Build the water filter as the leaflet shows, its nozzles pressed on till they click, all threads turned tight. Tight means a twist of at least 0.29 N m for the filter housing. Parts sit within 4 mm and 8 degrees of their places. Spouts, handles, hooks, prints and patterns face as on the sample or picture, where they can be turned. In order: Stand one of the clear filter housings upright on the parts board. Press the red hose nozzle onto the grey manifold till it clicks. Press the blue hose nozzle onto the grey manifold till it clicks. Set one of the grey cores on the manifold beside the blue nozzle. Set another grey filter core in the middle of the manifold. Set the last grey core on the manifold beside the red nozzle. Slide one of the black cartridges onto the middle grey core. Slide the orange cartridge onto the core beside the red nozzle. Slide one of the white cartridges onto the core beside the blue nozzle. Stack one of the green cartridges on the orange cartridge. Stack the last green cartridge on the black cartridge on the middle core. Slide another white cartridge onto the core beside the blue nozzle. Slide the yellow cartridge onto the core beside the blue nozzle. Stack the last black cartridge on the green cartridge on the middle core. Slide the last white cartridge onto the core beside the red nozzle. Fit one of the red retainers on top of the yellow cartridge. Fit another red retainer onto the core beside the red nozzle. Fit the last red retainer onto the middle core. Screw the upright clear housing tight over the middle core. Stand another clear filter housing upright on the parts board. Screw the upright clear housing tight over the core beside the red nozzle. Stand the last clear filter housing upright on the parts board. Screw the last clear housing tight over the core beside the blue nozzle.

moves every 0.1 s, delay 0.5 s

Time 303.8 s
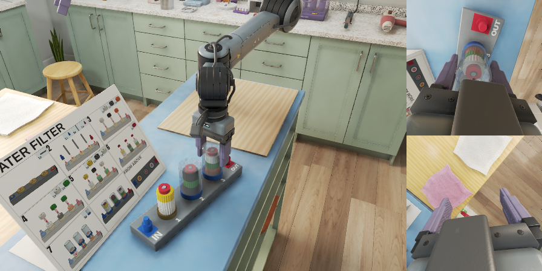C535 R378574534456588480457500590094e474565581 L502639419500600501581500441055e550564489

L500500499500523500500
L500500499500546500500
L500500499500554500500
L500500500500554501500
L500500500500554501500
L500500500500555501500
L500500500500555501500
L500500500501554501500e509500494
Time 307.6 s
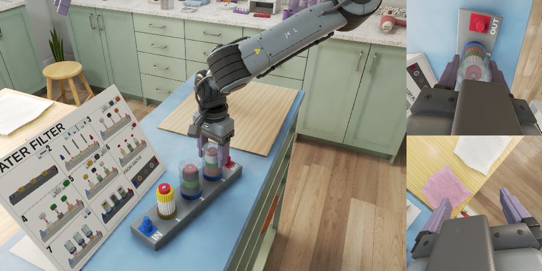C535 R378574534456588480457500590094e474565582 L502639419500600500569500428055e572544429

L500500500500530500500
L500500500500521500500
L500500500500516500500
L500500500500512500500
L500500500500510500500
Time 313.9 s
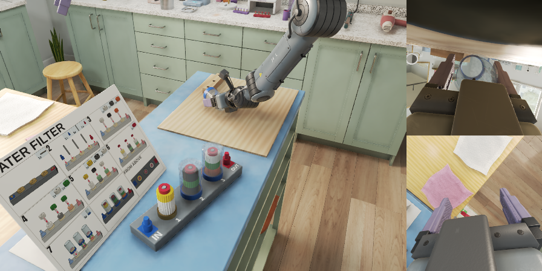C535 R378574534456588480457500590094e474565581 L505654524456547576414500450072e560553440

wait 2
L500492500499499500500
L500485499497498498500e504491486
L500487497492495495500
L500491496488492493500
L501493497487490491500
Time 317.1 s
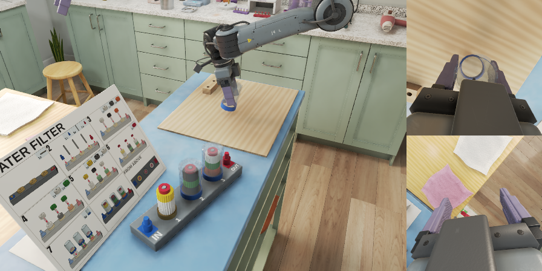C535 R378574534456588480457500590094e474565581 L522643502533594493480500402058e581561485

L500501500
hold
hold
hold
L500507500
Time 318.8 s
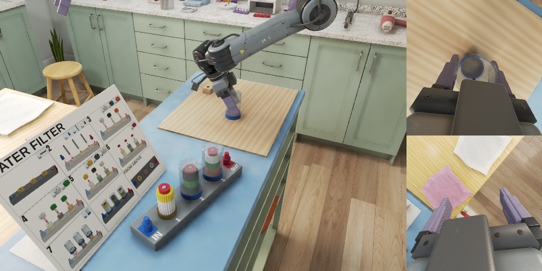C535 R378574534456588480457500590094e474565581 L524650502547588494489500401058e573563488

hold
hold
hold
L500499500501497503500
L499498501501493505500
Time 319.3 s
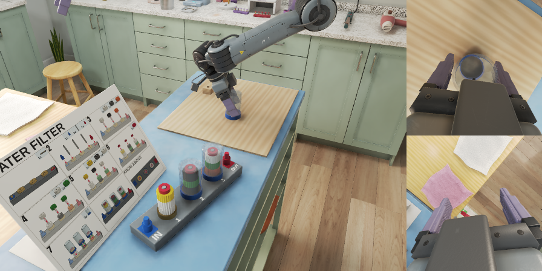C535 R378574534456588480457500590094e474565581 L524651502547588494488500401075e573563488

L499498501500490508500
L498497501500488510500
L499497501500487510500
L498497501500486511500
L498497501499486511500
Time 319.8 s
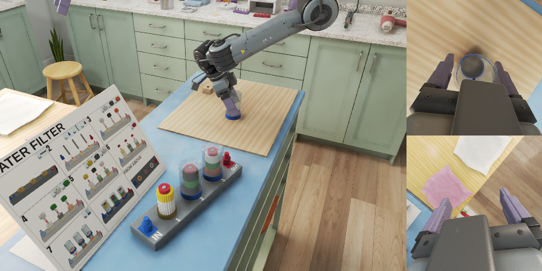C535 R378574534456588480457500590094e474565581 L524650502544590497493500400075e576563488

L499496500498486511500
L497496499497486511500
L497496499497486510500
L498496500497486510500
L498496500496487510500
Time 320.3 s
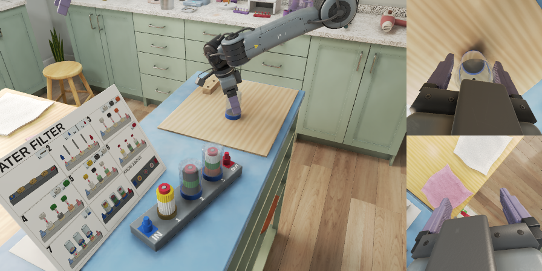C535 R378574534456588480457500590094e474565581 L523648503525597505518500402075e586559481

L499497498497490508500
L499498499498492505500
L500499500499496503500
hold
hold
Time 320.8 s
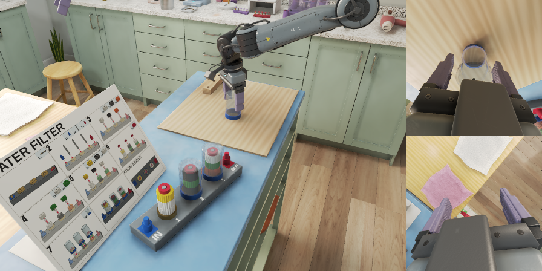C535 R378574534456588480457500590094e474565581 L522646502505600502543500410075e591554462

hold
L500500500499500499470
hold
hold
hold
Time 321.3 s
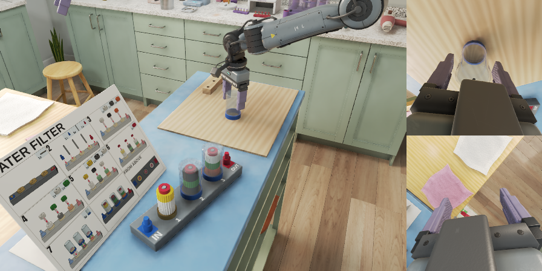C535 R378574534456588480457500590094e474565581 L522645502499600501549501413075e591553457

hold
hold
hold
hold
L500493500500496500500
L500484498500492500500
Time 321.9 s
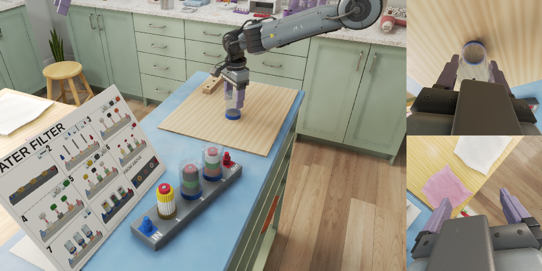C535 R378574534456588480457500590094e474565581 L522645502500600500549500413056e591553457

L499477494500487500500
L496473490500483500500
L492474484500482500500
L490479479500482500500
L489485474500481500500
L488489471499481500500
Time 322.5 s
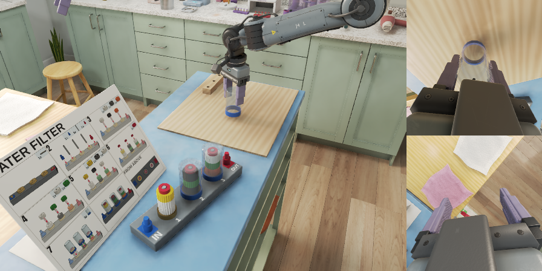C535 R378574534456588480457500590094e474565581 L521639501500600500559500419055e595552458

L488491469499482500500
L487492469499482500500
L488492471500481500500
L487491469500481500500
L488492470499482500500
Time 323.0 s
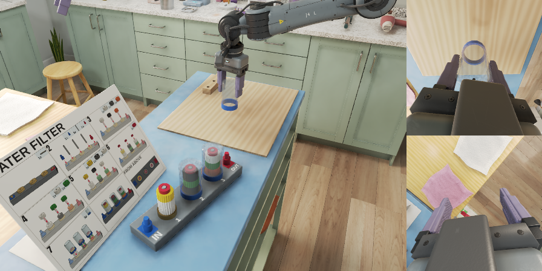C535 R378574534456588480457500590094e474565581 L516629489500600500583500445055e602551476

L488492470499482500500
L488491469500482500500
L487491471500481500500e477509507
L487492471499482500500
L488492470499482500500
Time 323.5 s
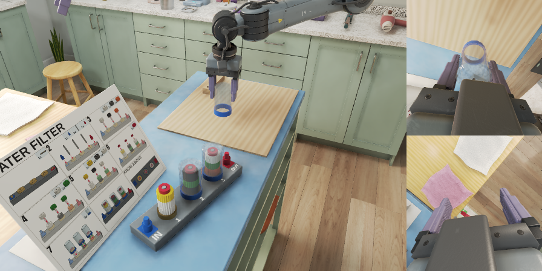C535 R378574534456588480457500590094e474565581 L510624472500600500597500477055e596555494

L488491470500481500500
L488491470500481500500
L488492470500482500500
L488492470499482500500
L488491471499482500500
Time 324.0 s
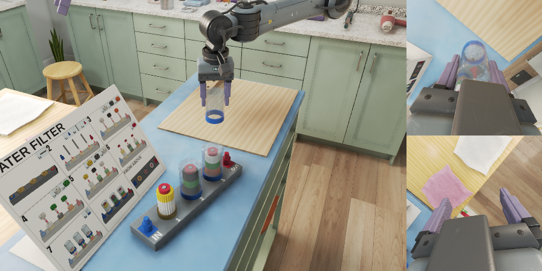C535 R378574534456588480457500590094e474565581 L503620456500600500599500512055e583559498

L488491470500482500500
L488491470500482500500
L487491471500481500500
L488492470500481500500
L488492470499482500500
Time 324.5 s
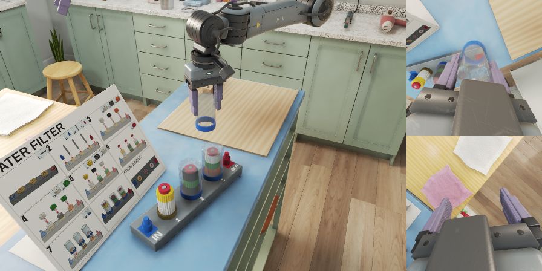C535 R378574534456588480457500590094e474565581 L496615439500600499589500546055e570563492

L488491471499482500500
L488491470500482500500
L488492470500482500500
L488492471500482500500
L488491471500482500500
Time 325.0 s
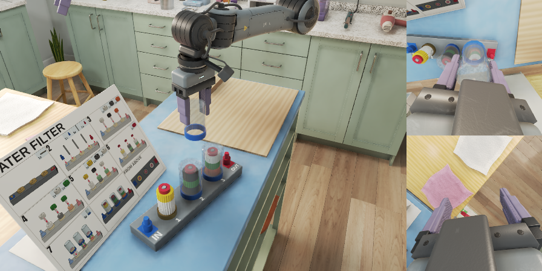C535 R378574534456588480457500590094e474565582 L490611425500600500569500572055e560565484

L488491470499481500500
L488491470499481500500
L488493470500482500500
L488496470500482500500
L488502471499482500500
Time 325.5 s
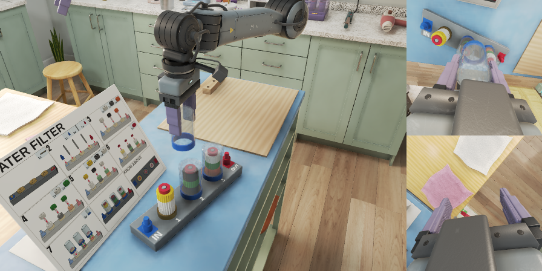C535 R378574534456588480457500590094e474565581 L483606407500600500537500593055e547563469

L491513478499482500500
L494523485500483501500
L497524492500486501500
L499519497499491500500
L500510499499495500500
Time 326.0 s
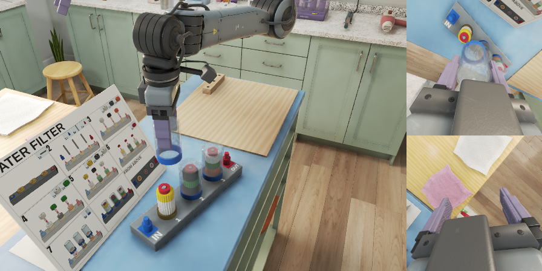C535 R378574534456588480457500590094e474565581 L476604390501600500503500600055e536558456

L500504500
hold
hold
hold
L500508500501500500500
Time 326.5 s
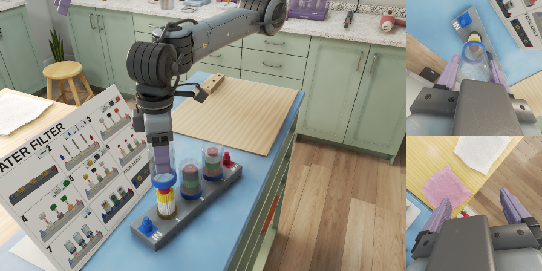C535 R378574534456588480457500590094e474565581 L475614386500600499480501598055e532556455

L500517500
L500526501
L500532501
L500534500
L500530500e488495498
L500521500
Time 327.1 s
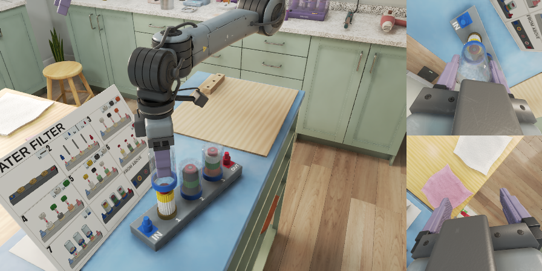C535 R378574534456588480457500590094e474565581 L475618386500600500480500598055e530556455

L499512500
hold
L500500500
hold
hold
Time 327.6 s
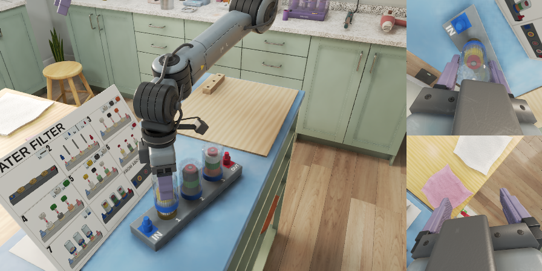C535 R378574534456588480457500590094e474565582 L475634386500600500480500598055e525554455

L500502499
L500504498
L500504498
L500504499
L500503500
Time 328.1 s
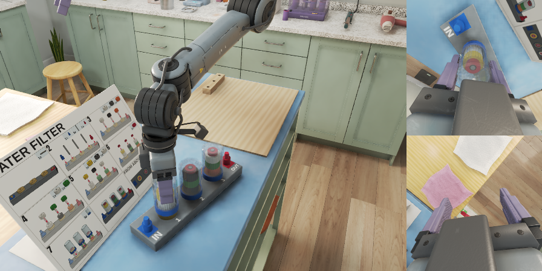C535 R378574534456588480457500590094e474565581 L475635386500600500480500598055e525554455

hold
hold
L500502500500523500500
L500502500500546500500
L500502499500554500500
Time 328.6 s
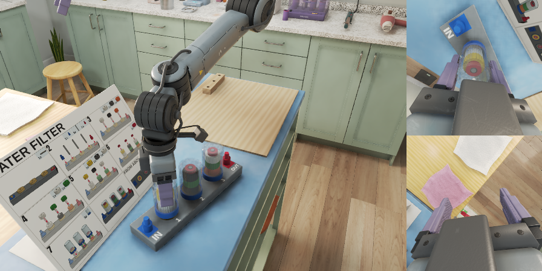C535 R378574534456588480457500590094e474565581 L475637386500600500480500598055e524553454

L500502499500555500500
L500502499500555500500
L500502499500555500500
L500502499500555500500
L500501499500555500500e505495486
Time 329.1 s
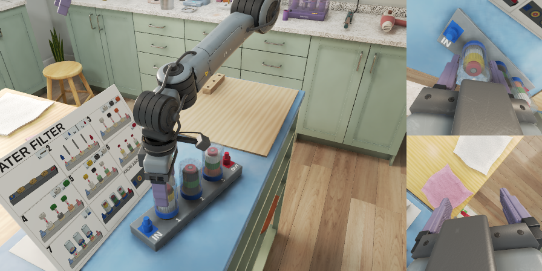C535 R378574534456588480457500590094e474565581 L475637386500600500533500595055e529554452

L500501499501555500500
L500501499501555500500
L500501499501555500500
L500501499501554500500e500488481
L500501499501554500500
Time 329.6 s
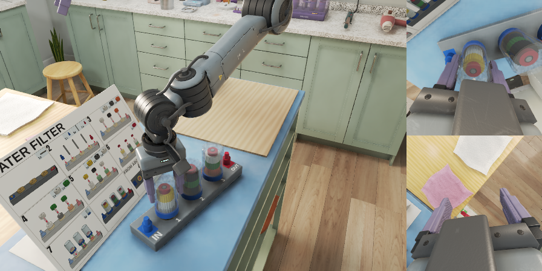C535 R378574534456588480457500590094e474565581 L475637386500600500598500521055e534553446

L500501499501555500500
L499501500501555500500
L499501500501555500500e490477477
L499501500501555500500e486472475
L499501500501553500500e484473479
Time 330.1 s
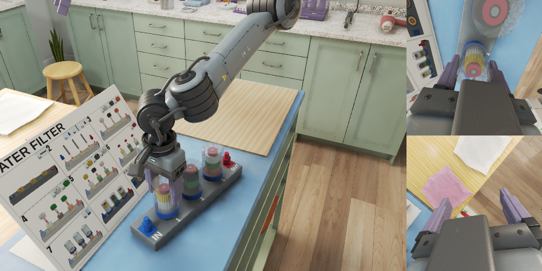C535 R378574534456588480457500590094e474565581 L475637386500600500569500428055e535547436

L499501500501543500500e484478486
L499500500501533500500
L499500500500528500500
L499500500501525499500
L500500500500516499500
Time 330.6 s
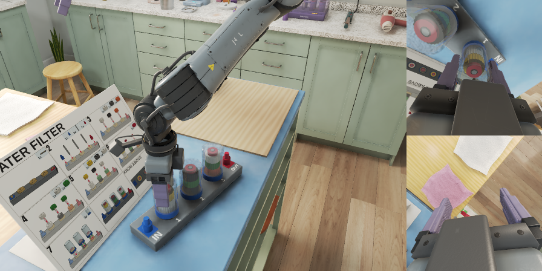C535 R378574534456588480457500590094e474565582 L475638386500600500474500403055e531536425

hold
hold
L500500500501501499510
L500500500501501499509
hold
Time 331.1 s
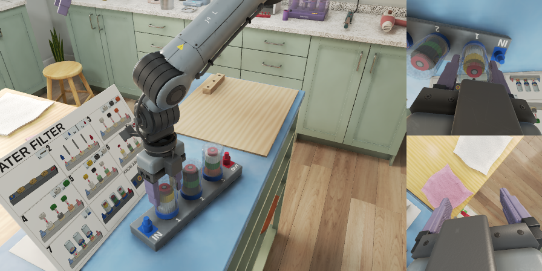C535 R378574534456588480457500590094e474565582 L475638386500600500433500426055e526528420

hold
hold
hold
L501501500500496500500
L501501500500477500500e500499499
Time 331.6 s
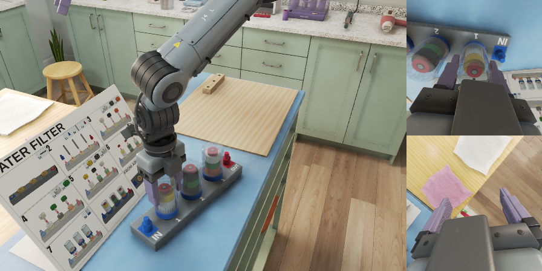C535 R378574534456588480457500590094e474565582 L475638386500600500431500428055e526527420

L501500500500457499500
L499499500500448500500
L500501501500446500500
L501501500500446499500
L500500500500446499500
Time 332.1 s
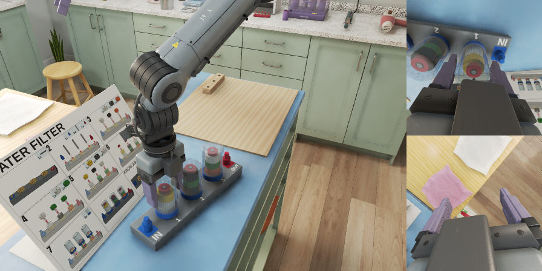C535 R378574534456588480457500590094e474565582 L475638386500600501443501418064e524526420

L500500500499446500500
L501500500499447500500e510511504
L500500500500447500500
L500500501500446500500
L499500500500446500500
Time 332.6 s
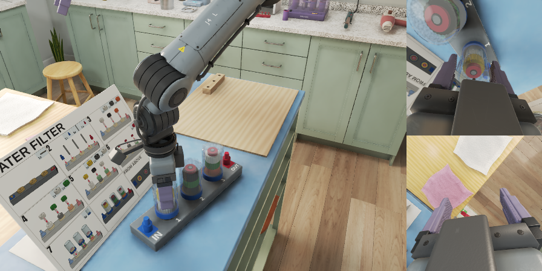C535 R378574534456588480457500590094e474565582 L474638386501600501539501408064e525529422

L500500500500447499500
L500500500500447499500
L500501500499446500500
L500501500499446500500
L500500500500447500500
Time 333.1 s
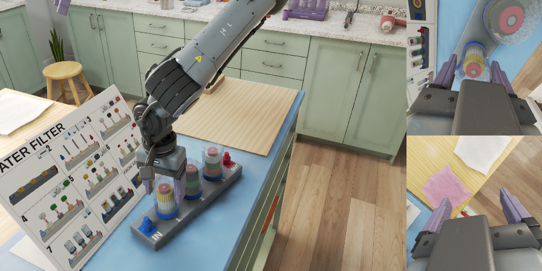C535 R378574534456588480457500590094e474565581 L475638386500600501599500486064e529534424

L500500500500446500500
L500500500500446500500
L500500500500446499500
L499500500500447499500e504515516
L499500500499447500500
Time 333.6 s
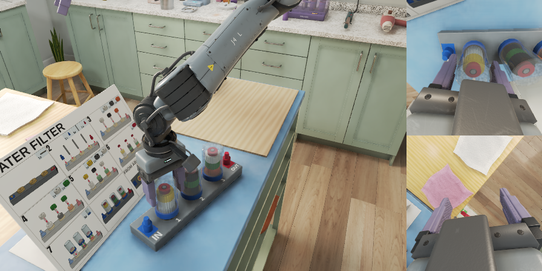C535 R378574534456588480457500590094e474565581 L475638386500600501564499577064e532539427

L501501501499446500500
L500500499499446500500
L499500500500447500500
L500500501500447500500
L500500500500447499500
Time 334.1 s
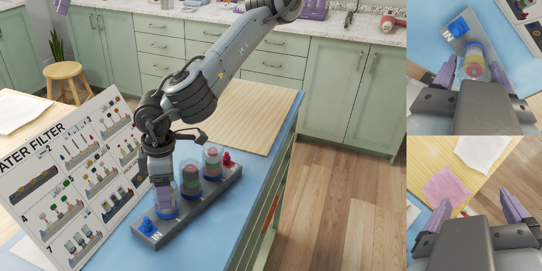C535 R378574534456588480457500590094e474565582 L475638386500600501468500595064e534546435

L500500500499447499500
L499500500499447500500
L500501500499446500500
L500500499499447500500
L500500500500447500500
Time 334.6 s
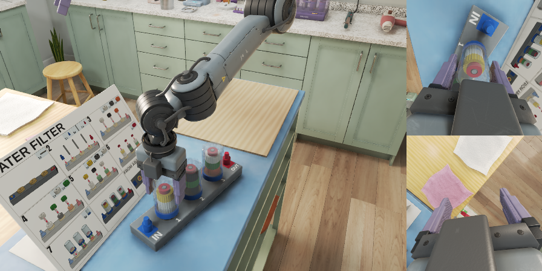C535 R378574534456588480457500590094e474565582 L475638386500600501405500531064e534552443

L500500501500446499500
L500500499499447499500
L500500499499447499500
L500500500500447499500e487494502
L500499500500447500500
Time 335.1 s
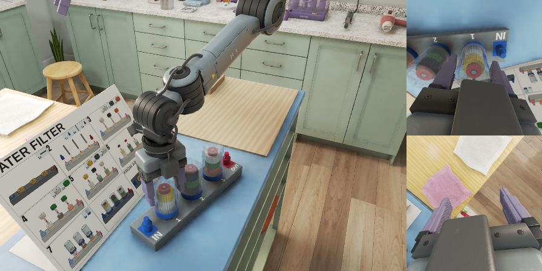C535 R378574534456588480457500590094e474565582 L475638386500600501431500427064e529554452

L500500499499447500500
L500500500500447499500
L499499500500447499500
L500499499500447499500
L500500500500447499500e485487495
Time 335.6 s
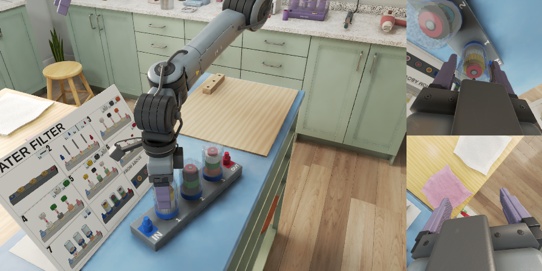C535 R378574534456588480457500590094e474565582 L475638386500600501526501404064e521551454

L500500499499447499500
L501500499499446500500e480478489
L500500500500450500500e480473485
L498499502501470499500
L500500501500490499500
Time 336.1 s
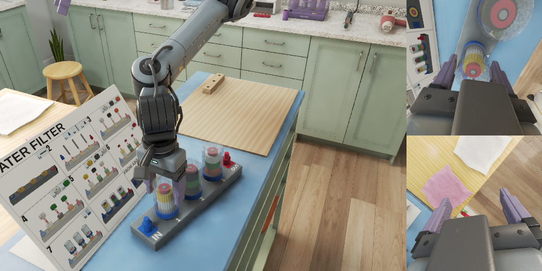C535 R378574534456588480457500590094e474565582 L475638385500600501596500472064e511544452

hold
L500500500500501500481
hold
L500500499500500500500
hold
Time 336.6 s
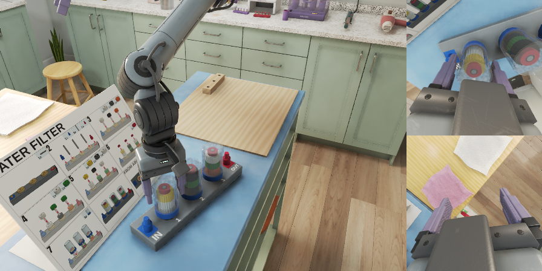C535 R378574534456588480457500590094e474565581 L475638386500600500592499540064e504536447

hold
hold
hold
hold
L500500500500523500500e499499499
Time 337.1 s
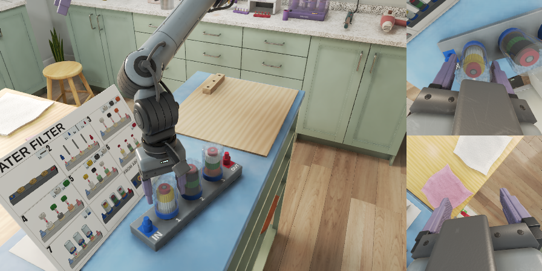C535 R378574534456588480457500590094e474565581 L475638386500600501592499540056e504536447

L499500500500546500500
L499500500500554500500
L499500500500555500500e509513508
L499500500500555500500
L499500500501555500500
L499500500501555500500
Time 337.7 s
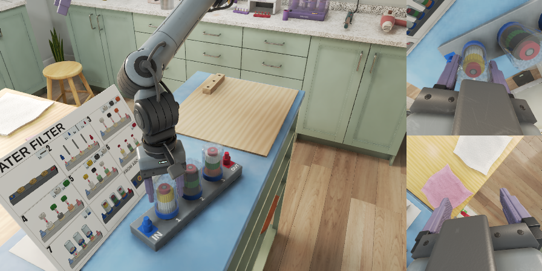C535 R378574534456588480457500590094e474565581 L475638386501600500600499507055e504536448

L499500500501554500500
L499500501501554500500e517515506
L499500501501554500500
L500500501501555500500
L500500501501555500500
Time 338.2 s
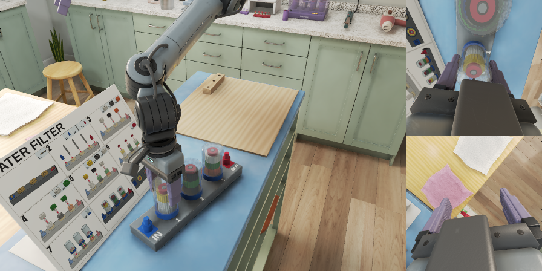C535 R378574534456588480457500590094e474565581 L475638386501600500556500417055e509543452

L500500501501554500500
L500500501501554500500
L500500501501554500500
L500500501501554499500
L500500501501554499500
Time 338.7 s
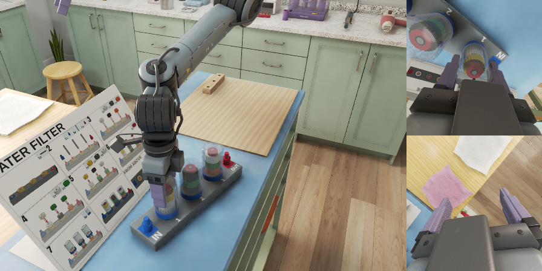C535 R378574534456588480457500590094e474565581 L474638386500600500457500410055e519551454

L500500501501554499500
L500500501501554499500
L501500500501554499500
L501500500500554499500
L500500500500555499500
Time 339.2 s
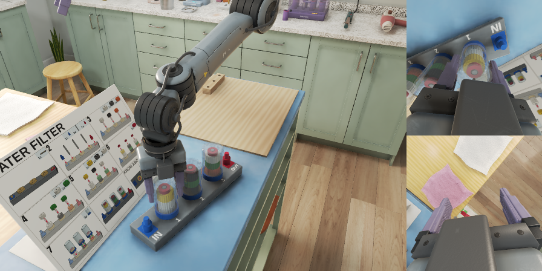C535 R378574534456588480457500590094e474565581 L475638386500600500400500490055e528554453

L500500500500554499500e506491479
L500500500500554499500
L500500500500554499500
L500500500500554499500
L500500500500554500500
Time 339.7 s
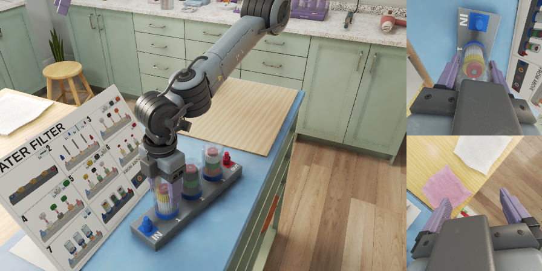C535 R378574534456588480457500590094e474565581 L475638386500600500441500581055e533553447

L500500500500554500500
L500500500500554500500
L499500500500554500500
L499500500500555500500
L499500500500554500500
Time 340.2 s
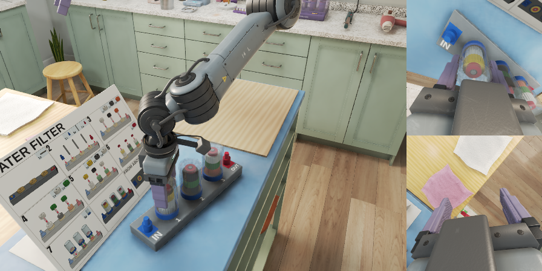C535 R378574534456588480457500590094e474565581 L475638386500600501539499592055e534547435

L499500500500554500500
L499500500500554500500
L499500500500554500500
L499500501501554500500
L499500501501554500500
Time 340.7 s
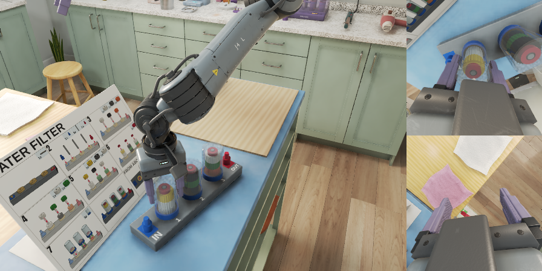C535 R378574534456588480457500590094e474565582 L475638386500600500599499513055e532539428

L499500501501555500500
L499500501501555500500
L499500501501554500500
L500500501501554500500e495495499
L499500501501553500500
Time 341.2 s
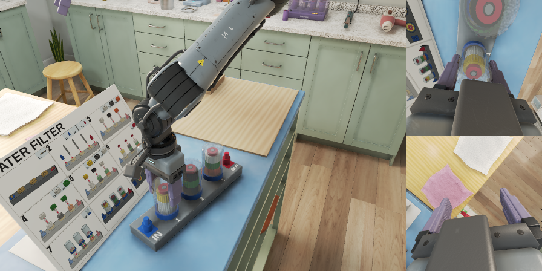C535 R378574534456588480457500590094e474565582 L475639386501600500562500422055e528534424

L499500501501544500500e491491497
L500500501501534500500
L499500501501530500500
L500500501501525499500
L500500501501513499500
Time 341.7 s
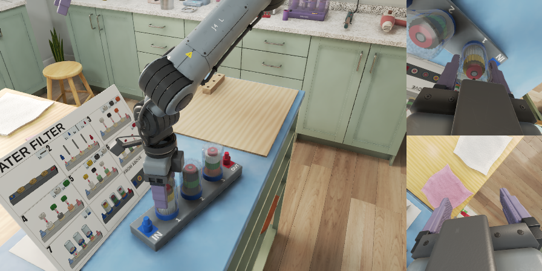C535 R378574534456588480457500590094e474565581 L474639386500600500474500403055e527531422

hold
L500500501501500499500
hold
hold
L500500501501500499510
